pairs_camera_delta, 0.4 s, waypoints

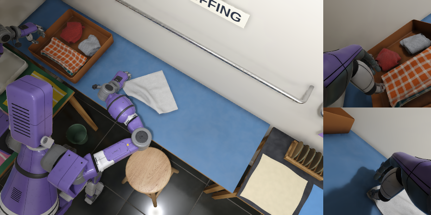R -219 -150 1472, 10 12 99, 43 -90 7, 26, tips 14 28 124, 21 69 125, 4 70 125, -12 70 122. L -665 -376 1416, 7 24 97, -56 81 -16, 30, tips 15 -24 124, 21 -70 125, 4 -69 125, -13 -70 122. Base. Camera 2126, 1 -35 -93

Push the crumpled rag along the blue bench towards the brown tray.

R: position x=-39 y=+3 z=+4 rotation rx=-0.3 ry=-2.0 rz=-4.5 grip=+10 thumb thumb_x=+3 thumb_y=-10 thumb_z=+1 index index_x=+0 index_y=+0 index_z=+0 middle middle_x=+0 middle_y=+0 middle_z=+0 ring ring_x=+0 ring_y=+0 ring_z=+0 | L: position x=+0 y=+0 z=+1 grip=+1 thumb thumb_x=+0 thumb_y=+0 thumb_z=+0 index index_x=+0 index_y=+0 index_z=-1 middle middle_x=+0 middle_y=+0 middle_z=+0 ring ring_x=+0 ring_y=+0 ring_z=+0 | base forward=+0 left=+0 turn_left=+0.0
